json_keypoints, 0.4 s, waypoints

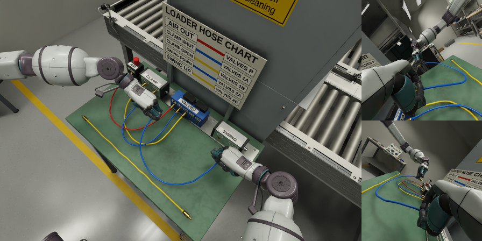R 794 -287 983, 12 42 -90, 8 90 43, 0, tips 25 48 134, 28 65 136, 9 56 79. L 760 15 1000, 12 -38 -92, -11 91 -39, 0, tips 24 -49 133, 28 -63 135, 8 -56 78. Base. Camera 461 -324 1746, 42 29 -86, 65 -76 6
{"right": {"points": [779.9, -337.0, 1090.6, 793.2, -295.5, 978.3, 794.7, -277.6, 986.9], "thumb": [24.9, 47.7, 134.1], "index": [28.0, 64.8, 136.3], "middle": [8.7, 55.8, 78.9]}, "left": {"points": [745.5, 60.7, 1110.1, 758.5, 24.0, 996.1, 760.8, 5.8, 1004.0], "thumb": [24.1, -49.1, 133.1], "index": [28.1, -63.1, 134.7], "middle": [8.4, -56.4, 78.4]}, "base": [0.0, 0.0, 0.000]}

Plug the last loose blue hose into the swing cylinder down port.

{"right": {"points": [831.5, -339.2, 1037.5, 845.3, -299.2, 924.7, 846.9, -281.2, 933.1], "thumb": [26.8, 68.1, 122.2], "index": [32.0, 45.4, 123.1], "middle": [8.6, 55.9, 78.8]}, "left": {"points": [813.0, 3.0, 1079.8, 827.2, -33.5, 965.9, 829.5, -51.7, 973.8], "thumb": [27.4, -67.9, 122.1], "index": [31.9, -46.2, 123.7], "middle": [8.4, -56.4, 78.0]}, "base": [-0.1, 0.1, 0.000]}
